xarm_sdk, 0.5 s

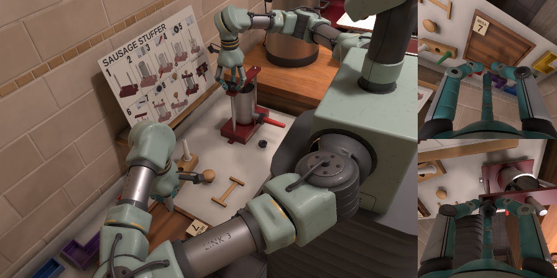R 495 -262 265, 0 0 -100, -65 -76 0, 33, tips 0 -23 147, 22 12 147, -22 13 147. L 409 258 257, 13 -8 -99, -77 62 -15, 17, tips 0 17 146, 14 -9 146, -14 -8 146. Base. Camera 1 602 921, 43 -60 -68, -85 -51 -10
right.set_servo_cartesian([495.4, -262.3, 265.0, -179.8, -0.2, -40.9])
right.set_gripper_position(197)
right.move_thumb(0.0, -23.4, 147.1)
right.move_index(21.8, 12.4, 147.1)
right.move_middle(-21.5, 12.6, 147.3)
left.set_servo_cartesian([408.9, 257.6, 256.6, -171.6, 1.0, -128.7])
left.set_gripper_position(101)
left.move_thumb(0.0, 16.6, 146.5)
left.move_index(14.1, -8.5, 146.2)
left.move_middle(-14.0, -8.5, 146.4)
base.move(0.0, 0.0, 0.0)

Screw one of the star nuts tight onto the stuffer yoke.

right.set_servo_cartesian([495.7, -262.7, 263.4, -179.9, -0.1, -81.4])
right.set_gripper_position(76)
right.move_thumb(0.0, -7.4, 139.3)
right.move_index(2.0, 1.7, 135.5)
right.move_middle(-2.6, 0.5, 136.3)
left.set_servo_cartesian([408.9, 257.7, 256.6, -171.6, 1.0, -128.7])
left.set_gripper_position(100)
left.move_thumb(0.0, 15.8, 146.5)
left.move_index(13.8, -8.2, 146.5)
left.move_middle(-13.7, -8.1, 146.7)
